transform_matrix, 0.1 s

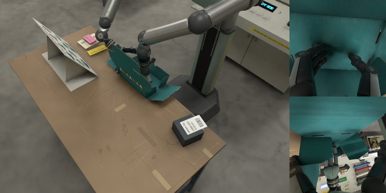R 557 -137 58, -30 76 -58, -95 -30 10, 126, tips 0 -103 125, 23 101 130, 0 103 128, -23 102 129. L 564 9 20, 0 -1 -100, -5 100 -1, 56, tips 0 38 145, 23 -35 147, 0 -36 147, -23 -37 147. Base. Camera 1143 722 1053, -39 -47 -79, -78 63 1
right matrix: 0.100 -0.948 -0.303 0.557 -0.581 -0.303 0.755 -0.137 -0.808 0.101 -0.581 0.058; gripper: 0.126; thumb: 0.000 -0.103 0.125; index: 0.023 0.101 0.130; middle: 0.000 0.103 0.128; ring: -0.023 0.102 0.129
left matrix: -0.999 -0.047 0.000 0.564 -0.047 0.999 -0.006 0.009 0.000 -0.006 -1.000 0.020; gripper: 0.056; thumb: 0.000 0.038 0.145; index: 0.023 -0.035 0.147; middle: 0.000 -0.036 0.147; ring: -0.023 -0.037 0.147
base: 0.000 0.000 0.000

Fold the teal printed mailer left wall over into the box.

right matrix: 0.216 -0.951 -0.221 0.551 -0.561 -0.306 0.769 -0.138 -0.799 -0.042 -0.600 0.048; thumb: 0.000 -0.103 0.124; index: 0.023 0.102 0.128; middle: 0.000 0.102 0.128
left matrix: -0.999 -0.047 0.003 0.563 -0.047 0.999 -0.007 0.010 -0.003 -0.007 -1.000 0.010; gripper: 0.058; thumb: 0.000 0.037 0.146; index: 0.023 -0.038 0.147; middle: 0.000 -0.038 0.147; ring: -0.023 -0.038 0.147
